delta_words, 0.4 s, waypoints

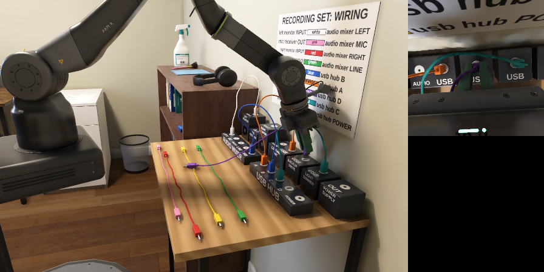R 288 295 735, 37 93 10, 25 0 -97, 11. Base. Camera 1153, 0 34 94, 100 0 0

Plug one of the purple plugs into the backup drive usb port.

R down 5 tipaway 0 close 11 B500500500
